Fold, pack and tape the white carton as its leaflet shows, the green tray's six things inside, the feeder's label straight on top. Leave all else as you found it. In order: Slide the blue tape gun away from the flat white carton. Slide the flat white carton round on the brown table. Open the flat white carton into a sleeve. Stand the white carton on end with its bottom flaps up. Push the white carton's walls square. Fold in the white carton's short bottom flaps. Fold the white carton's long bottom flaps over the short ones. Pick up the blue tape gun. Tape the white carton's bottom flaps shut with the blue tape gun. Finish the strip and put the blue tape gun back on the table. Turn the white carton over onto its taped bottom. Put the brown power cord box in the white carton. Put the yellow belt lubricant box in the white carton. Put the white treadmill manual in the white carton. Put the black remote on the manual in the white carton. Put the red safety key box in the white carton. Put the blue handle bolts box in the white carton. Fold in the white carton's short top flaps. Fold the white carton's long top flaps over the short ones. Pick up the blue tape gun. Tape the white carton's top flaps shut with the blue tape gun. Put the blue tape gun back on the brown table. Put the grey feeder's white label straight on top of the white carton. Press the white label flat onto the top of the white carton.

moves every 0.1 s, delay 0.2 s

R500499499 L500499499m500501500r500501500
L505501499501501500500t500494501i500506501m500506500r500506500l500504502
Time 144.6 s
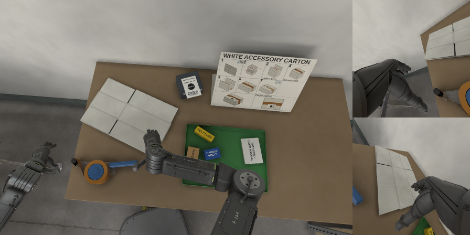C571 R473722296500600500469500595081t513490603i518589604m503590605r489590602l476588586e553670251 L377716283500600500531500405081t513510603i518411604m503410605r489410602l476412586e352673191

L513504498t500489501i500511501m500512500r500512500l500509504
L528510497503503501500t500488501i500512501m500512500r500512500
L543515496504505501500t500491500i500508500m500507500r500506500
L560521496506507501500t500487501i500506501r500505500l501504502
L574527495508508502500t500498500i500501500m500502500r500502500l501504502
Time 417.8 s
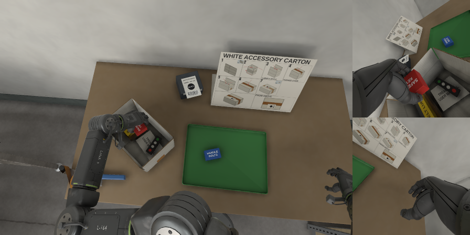C571 R643708260502600503539496592041t513512605i518567605m503566605r490566603l477568592e622675164 L462710312498600498419498441045t512492604i518435605m504435605r490434602l477441592e439652229

L502569500t504459487i499520495m500514496e517520519
L501570498t503461488e519522518
L500566498t502464490i500519496m501513496r500505499
L500559498t501468492i501518497m501512497r500504499
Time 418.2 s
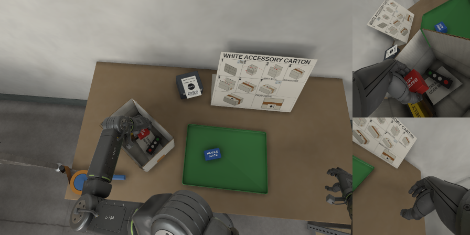C571 R643708260502600503539496592041t513512605i518567605m503566605r490566603l477568592e622675164 L463729313487599490420484442043t513491604i517435605m503435605r490435602l477441592e444659236

L500546498t500474495i501514498m501511498r500503499
L500535498t500480497i500511498m500509498r500502500
L500523498t499485498i500509499m500508498r500501500
L500514499t499488499i500506499m500506498
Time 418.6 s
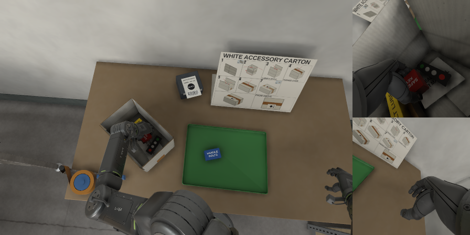C571 R643708260502600503539496592041t513512605i518567605m503566605r490566603l477568592e622675164 L463749312487599489420483443044t513491604i517435606m504435606r490435602l477441592e450666241

L500507499
Lt500480498i500509499m501507498
Lt501469494i500514498m501510498r500503499
Lt503457487i499521495m500514496r500504499
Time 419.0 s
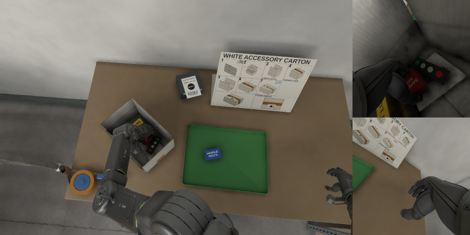C571 R643708260502600503539496592041t513512605i518567605m503566605r490566603l477568592e622675164 L463755312486599490420483443045t512493604i517435605m503435605r490435602l477441592e454669244

Lm500514496
Lt503461488
Lt501474495i500514498m501509498r500503500
Lt500494500i501503500m500502500r500501500
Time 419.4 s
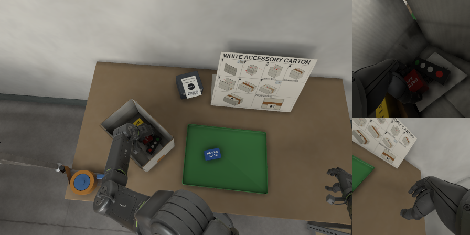C571 R643708260502600503539496592041t513512605i518567605m503566605r490566603l477568592e622675164 L463756312486599490420483443043t512491605i517435606m503435605r489435602l477441592e454669244

Lt500501500i501499500m500499500r500499500l500499500
Lt500502500i500499500m500499500r500498500l500498500
Lt500501500i500498500m500498500r500497500l500497500
Lt500501500i500498500m500498500r500497500l500497500
Lt500505500i500493500m500492500r500493500l500490500
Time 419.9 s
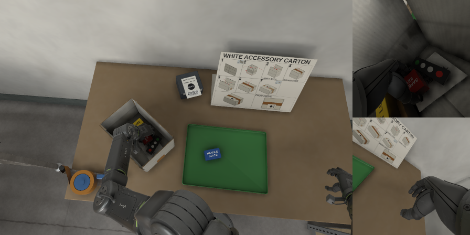C571 R643708260502600503539496592041t513512605i518567605m503566605r490566603l477568592e622675164 L463756312486599490420483443048t513493605i517433606m503433606r489434602l477441592e454669244

Li500493500r500493500l500486500
Lt500503500
Lt500500499l501494499
Lt500499500l501497499
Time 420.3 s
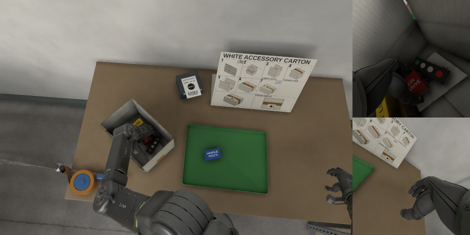C571 R643708260502600503539496592041t513512605i518567605m503566605r490566603l477568592e622675164 L463756312486599490420483443058t513497605i517427606m503427606r489427602l476431592e454669244

Lt500499500
hold
hold
L500494499
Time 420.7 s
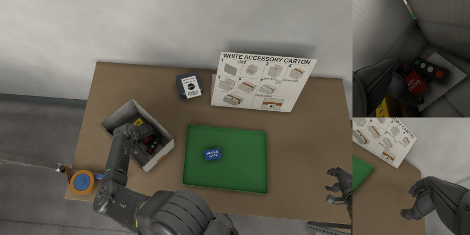C571 R643708260502600503539496592041t513512605i518567605m503566605r490566603l477568592e622675164 L463756312486599490420483443060t513497605i517425606m503425606r489425602l477424591e454669244

L500487498
L500474499
L500461499
L500447499
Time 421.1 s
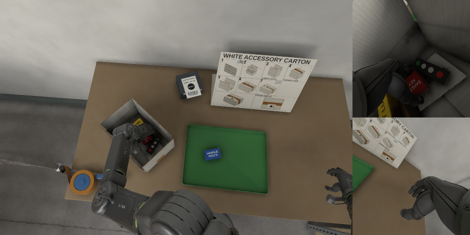C571 R643708260502600503539496592041t513512605i518567605m503566605r490566603l477568592e622675164 L463753312486599490420483442059t513497605i517425606m503425606r489425602l477423591e453668243

L500436498
L500429498e475472484
L500426498
L500427498
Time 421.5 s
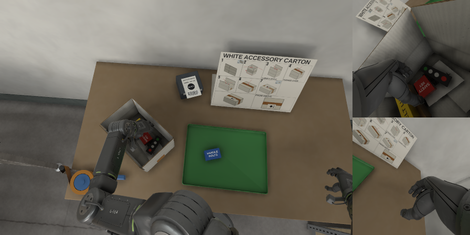C571 R643708260502600503539496592041t513512605i518567605m503566605r490566603l477568592e622675164 L462737313486599490420483442059t513497605i517425606m503425606r489425602l477423591e446662239

L500431498
L501443498
L501457498
L500473499
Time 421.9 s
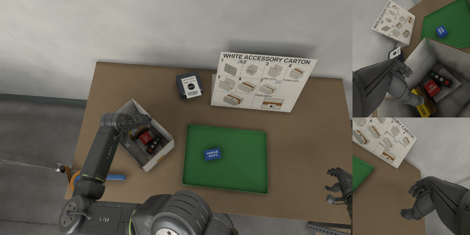C571 R643708260502600503539496592041t513512605i518567605m503566605r490566603l477568592e622675164 L462715312486599491420483442059t513497605i517425606m503425606r489425602l477423591e439653234

hold
hold
hold
hold
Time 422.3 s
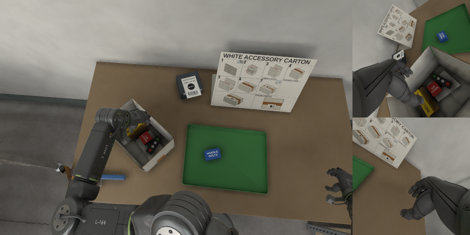C571 R643708260502600503539496592041t513512605i518567605m503566605r490566603l477568592e622675164 L463706312486599490420483442059t513497605i517425606m503425606r489425602l477423591e437649233

hold
L509500496500506499500t500504500i500495500m500495500r500495500l499496499
L521501494499514499500
L540502490499528497500
L556504486498539496500l500498499
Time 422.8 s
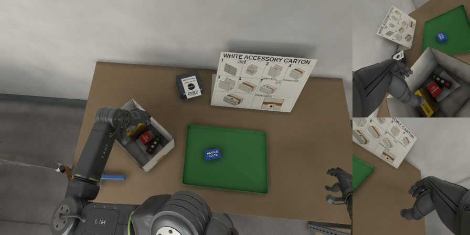C571 R643708260502600503539496592041t513512605i518567605m503566605r490566603l477568592e622675164 L464706312486599490418483445063t513499605i517423606m503423606r489423602l477422591e436649234

L569504482498549495500
L577504481498555494500e501490554
L581503479498558494500e505486567
L583502479498559493500e511477582
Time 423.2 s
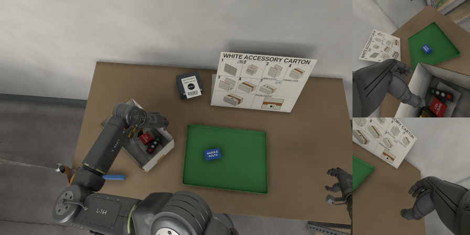C571 R643708260502600503539496592041t513512605i518567605m503566605r490566603l477568592e622675164 L481708308486599494403486483068t513501605i517420606m503420606r489420602l477421590e437649241

L582504478497558493500e523478588
L577509479497555494500e537485587
L567521481498550495500e548505570
L559534484498545495500e556525551
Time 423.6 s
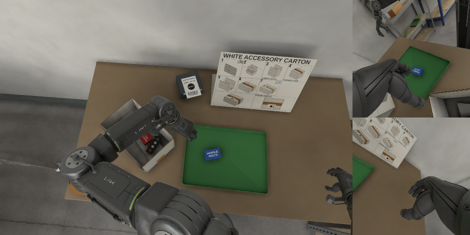C571 R643708260502600503539496592041t513512605i518567605m503566605r490566603l477568592e622675164 L508709302491600499411492545068t513501605i517420606m503420606r489420602l477422590e440644264

L553547486499541495500e563537536
L551557487499538495500e569539529
L549560488499536496500e573536524
L546559489500533496500e574530520
